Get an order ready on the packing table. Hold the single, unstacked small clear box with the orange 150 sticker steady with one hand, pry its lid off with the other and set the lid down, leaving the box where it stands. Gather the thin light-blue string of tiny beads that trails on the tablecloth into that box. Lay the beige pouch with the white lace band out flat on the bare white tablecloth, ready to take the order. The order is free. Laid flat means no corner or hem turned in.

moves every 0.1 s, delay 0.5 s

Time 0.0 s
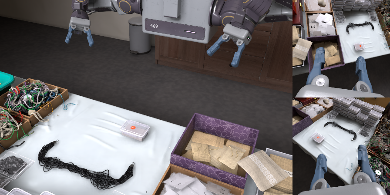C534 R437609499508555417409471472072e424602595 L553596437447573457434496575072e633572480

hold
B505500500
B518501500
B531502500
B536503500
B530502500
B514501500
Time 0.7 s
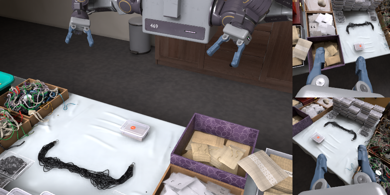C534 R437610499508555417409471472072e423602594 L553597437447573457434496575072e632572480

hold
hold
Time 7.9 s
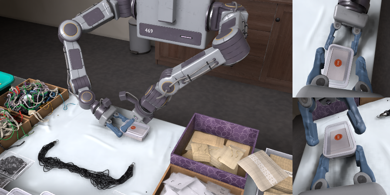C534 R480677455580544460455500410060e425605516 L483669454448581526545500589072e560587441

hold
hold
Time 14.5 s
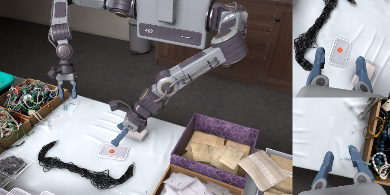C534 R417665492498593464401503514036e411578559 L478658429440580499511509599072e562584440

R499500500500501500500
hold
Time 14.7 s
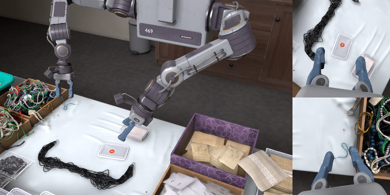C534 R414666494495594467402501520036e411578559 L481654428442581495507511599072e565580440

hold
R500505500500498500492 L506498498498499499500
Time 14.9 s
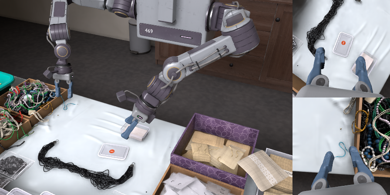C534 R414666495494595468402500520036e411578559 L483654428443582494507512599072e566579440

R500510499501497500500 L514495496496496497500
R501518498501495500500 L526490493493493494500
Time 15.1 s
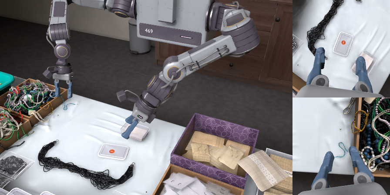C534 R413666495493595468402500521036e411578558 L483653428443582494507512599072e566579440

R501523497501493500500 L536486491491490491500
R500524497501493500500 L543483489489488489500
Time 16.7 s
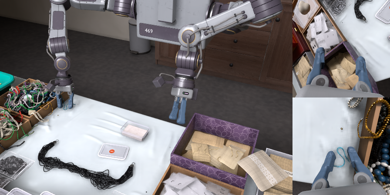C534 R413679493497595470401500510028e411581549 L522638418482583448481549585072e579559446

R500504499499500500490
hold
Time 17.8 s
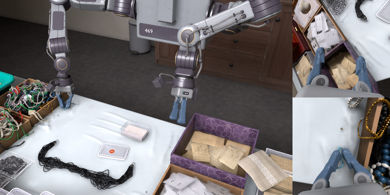C534 R413679493497595470401500510003e411581548 L523637418483584448481549585072e578559446

R500499500 L504499499499499499464
R500496500 L509499498498497498500
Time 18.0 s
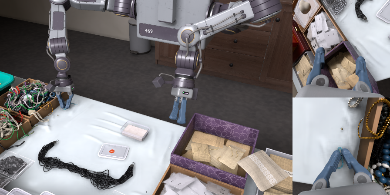C534 R413679493497595470401500510001e411581548 L523637418483583448481549585072e578559446

R501489501 L516498497496495496500
R501482502 L521497496494494495500
R502474501 L529495495491492493500
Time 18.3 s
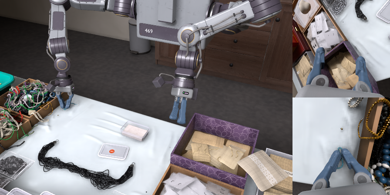C534 R413679493497595470401500510001e411581548 L523637418483584448481549585072e578559446

R503468500 L535494494490490491500e488485508
R505462498e502489517 L539493493489488490500e480479513
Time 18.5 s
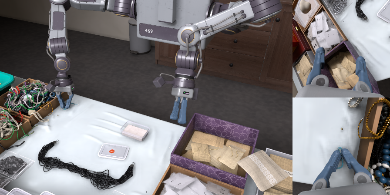C534 R413679493497595470401500510002e411581549 L523637418484583447481550584072e578559446

R507459496 L541492492488488489500e474477516
R513461492 L542492493488487489500e470480517
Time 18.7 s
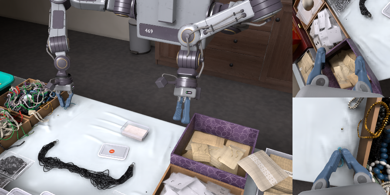C534 R414676493497595470401500510001e411580551 L528637417489582443479554582060e578557447

R519466488 L542492493488487489500e468484516
R527474483 L541492493488488489500e469490514
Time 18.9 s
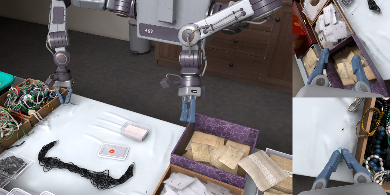C534 R414672493497595469401500510001e411579552 L532636417494579439478558578047e578557447

R533481478 L538493494489489490500e469495512
R540488474500500500500 L532494495491490491500e474499508
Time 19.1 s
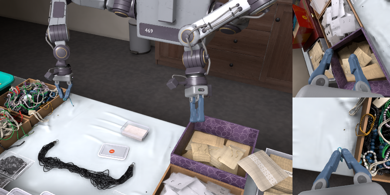C534 R415663493497595469401500510001e412576557 L541634415506574433476567571036e573551450

R544493471 L525495496493492493500e477500507
R547496470 L517496497495495495500e482501506
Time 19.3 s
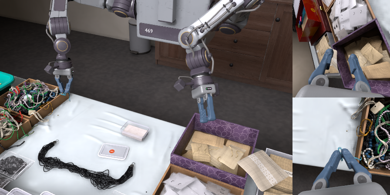C534 R417658492497595469401500510001e412575557 L547633414514569429475572565036e570549452

R548497470 L511498498497497497500e487500506
R548497470
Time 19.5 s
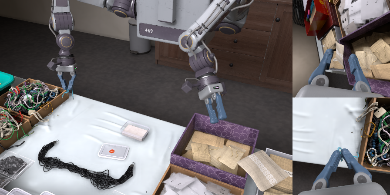C534 R424652487496595470401500511001e413569552 L556632413525561425476579556036e563547455

R547497470 L502500500
R547496470
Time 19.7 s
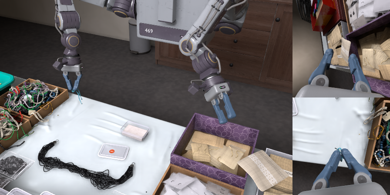C534 R432651482496595470401499511002e415565543 L561631412532556424477583551036e558547457

R547496470
R546496470
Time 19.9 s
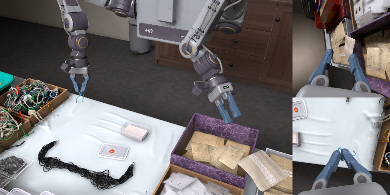C534 R440650477496595470401499511002e419563534 L563630411535554423478584549036e556547458

R545497471
R542498473
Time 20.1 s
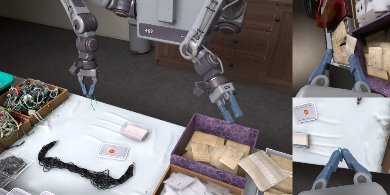C534 R447650472496595470401499511002e421562529 L563630411536553423477585548036e555547458

R539498476
R534499479
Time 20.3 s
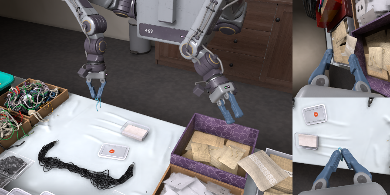C534 R458649465496595470401500511001e430560517 L563630411536553423477585548036e555547458

R529500481
R525502484
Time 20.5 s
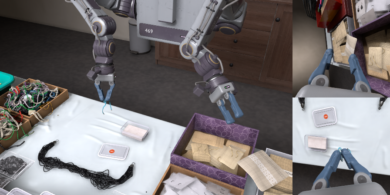C534 R466648460496595470401500511001e436560510 L563630411536553423477585548036e555547458

R522502486
R518502489
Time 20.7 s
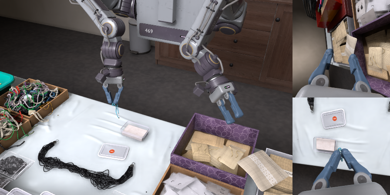C534 R473648455496595470401500511001e443560505 L563630411536553423478585548036e555547458

R514502491
R510501494
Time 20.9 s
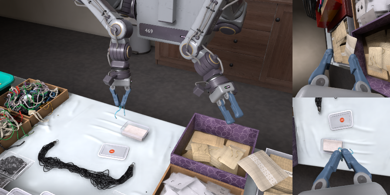C534 R479648452497595470401500511001e448561501 L563630411536553423478585548036e555547458

R507500496
R504500498
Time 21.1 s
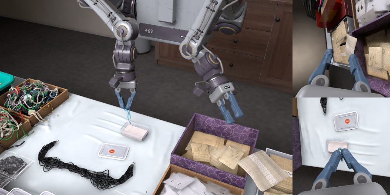C534 R483648449497595470401500511001e452562499 L563630411536553423477585548036e555547458

hold
hold
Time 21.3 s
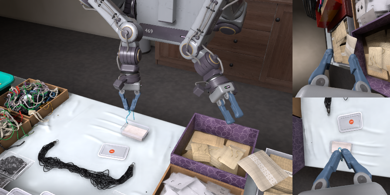C534 R486649447497595470401500511001e454562497 L563630411536553423477585548036e555547458

hold
hold
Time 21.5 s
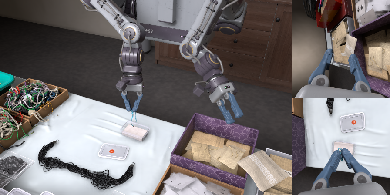C534 R488649446497595470401500511001e456563497 L563630411536553423477585548036e555547458

hold
hold
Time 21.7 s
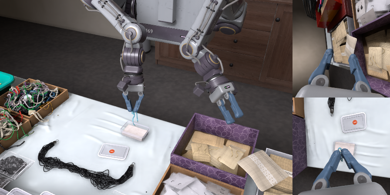C534 R488649446497595470401500511001e456563496 L563630411536553423477585548036e555547458

hold
hold
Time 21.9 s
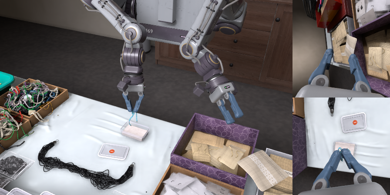C534 R488649446497595469401500511001e456563496 L563630411536553423477585548036e555547458

hold
hold
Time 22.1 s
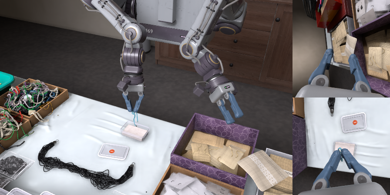C534 R488649446497595469401500510001e456563496 L563630411536553423477585548036e555547458

hold
hold
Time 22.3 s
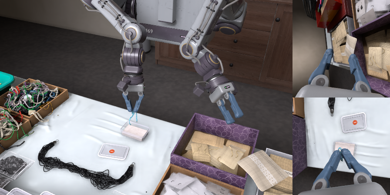C534 R488649446497595469401500510001e456563496 L563630411536553423477585548036e555547458

hold
hold
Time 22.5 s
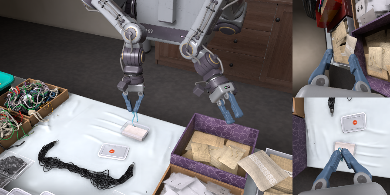C534 R488649446497595469401500510001e456563496 L563630411536553423477585548036e555547458

hold
hold
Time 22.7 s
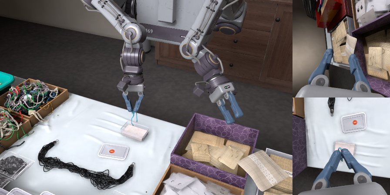C534 R488649446497595469401500510001e456563496 L563630411536553423477585548036e555547458

hold
hold
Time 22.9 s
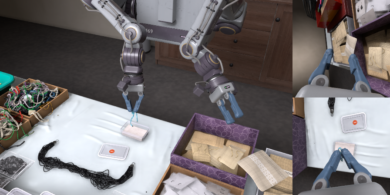C534 R488649446497595469401500510001e456563496 L563630411536553423477585548036e555547458

hold
hold
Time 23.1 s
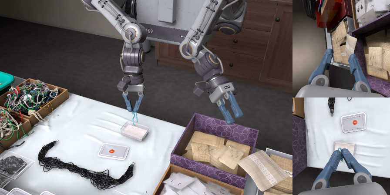C534 R488649446497595469401500510001e456563496 L563630411536553423477585548036e555547458

hold
hold
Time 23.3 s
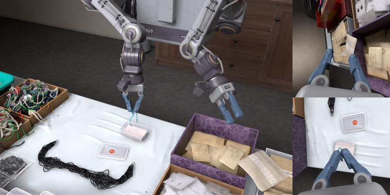C534 R488649446497595469401500510001e456563496 L563630411536553423477585548036e555547458

R500503500 L500502500
R500506500 L500505499
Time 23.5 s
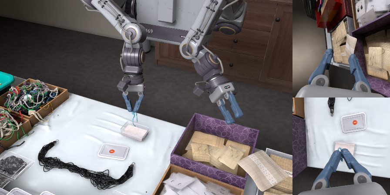C534 R488649446497595469401500510001e456563496 L563630411536553423477585548036e555547458

R500512500 L501510498
R500516500 L501515498
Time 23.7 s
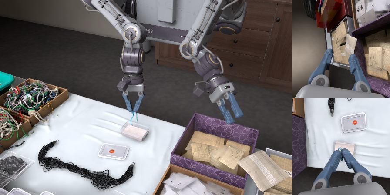C534 R488649446497595469401500510001e456563496 L563630411536553423477585548036e555547458

R500521500 L501519498
R500524501 L501522497
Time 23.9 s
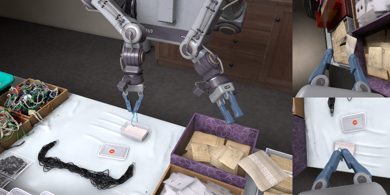C534 R488649446497595469401500510001e456563496 L563630411536553423477585548036e555547458

R501525503 L501524497
R501525504e496521495 L502524496
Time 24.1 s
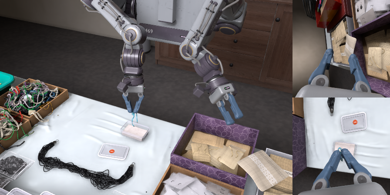C534 R488650446497595469401500510001e456564496 L563631411536553423477585548036e555547458

R500524505e494522496 L502523497
R500523506e494521497 L501521497
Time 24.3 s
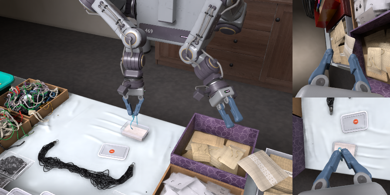C534 R488653446497595469401500510001e456565495 L564634411536553423478585548036e554550456

R500521506 L501518498
R501519505 L501513498
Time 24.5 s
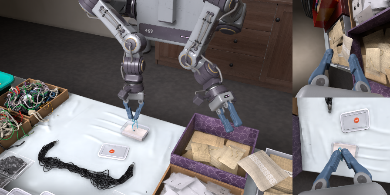C534 R488659446497595470401500510001e457570494 L564640410536553423477585548036e551555453

R501516504 L500508499500499500500
R501512503e497514499
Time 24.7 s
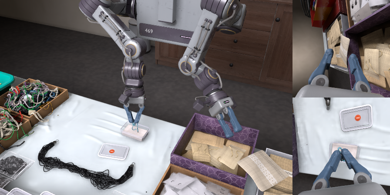C534 R488664447497595470401500510001e456574493 L564644409536553423477585548036e550559452

R500508502e496511500
R500506501e496512500
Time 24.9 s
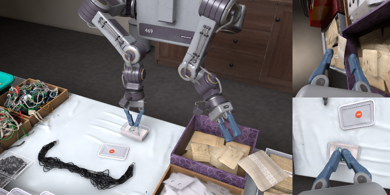C534 R488668448497595470401500511001e455577492 L564648409536553423478585548036e549563450

hold
R500501500500500500517
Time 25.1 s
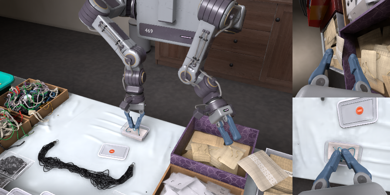C534 R488671449497595469401500511001e455579492 L565649408536553423477585548036e548564450

R500500500
hold
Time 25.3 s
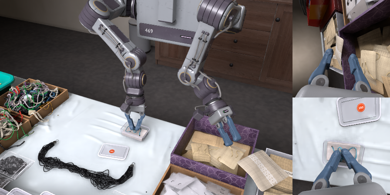C534 R488672450497595469401500510001e455581492 L565650408537553424477585548036e548565450

hold
hold
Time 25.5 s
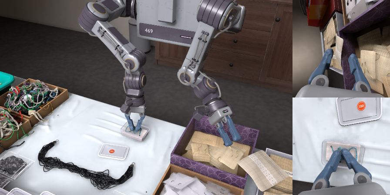C534 R488674450497595470401500510001e454583492 L564650408537553424477585548036e548565450

hold
hold
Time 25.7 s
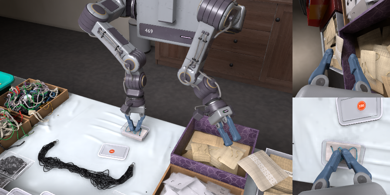C534 R488673450497595469401500510005e454584492 L564650408536553424477585548036e548565450

hold
R500495501 L501501499
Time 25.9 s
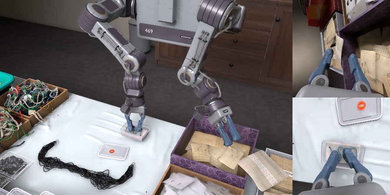C534 R488674450497595469401500510018e454584492 L564650408536553424477585548036e548565450

R500490502500500500540 L501502497
R499482503500500500540 L502504495
R497476506500500500540 L503505493500501500500
R488473511500500500540 L504505491
